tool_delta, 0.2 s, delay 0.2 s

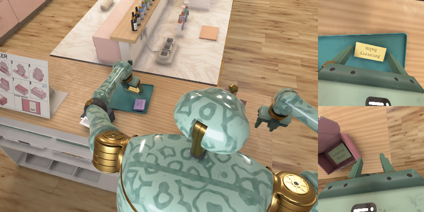R 425 846 594, -3 98 19, 96 8 -27, 50. L -162 983 963, 15 94 31, 90 0 -43, 101. Base. Camera 1007, -1 76 64, 100 2 0

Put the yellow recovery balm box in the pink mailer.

R500500500 L499500503500500500500 B500500500
